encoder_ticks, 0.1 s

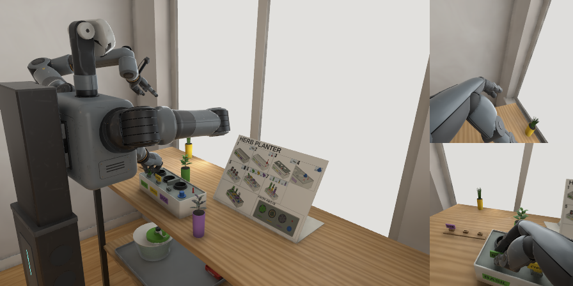R joints 84 21 -90 119 -152 83 -34, 364 159 105, 14 51 -85, 98 -20 4, 3, tips 16 36 125, 24 55 126, 6 57 125, -13 41 61. L joints 142 111 -118 129 -118 88 -44, 509 339 412, 70 -9 -71, -13 -99 0, 96, tips 16 13 122, 29 -107 123, 6 -107 125, -13 -40 67. Torso joints 657. Camera -349 -885 616, 71 65 -29, 68 -73 3
3005,2291,1024,3401,318,2997,1663,3,16,36,125,24,55,126,6,57,125,-13,41,61,3661,3307,710,3512,709,3049,1550,96,16,13,122,29,-107,123,6,-107,125,-13,-40,67,657

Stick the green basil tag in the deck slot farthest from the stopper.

3006,2293,1025,3402,319,2998,1663,8,16,33,125,24,59,126,6,61,125,-13,41,62,3661,3307,710,3512,709,3049,1550,96,17,13,122,29,-107,123,6,-107,125,-13,-40,67,657
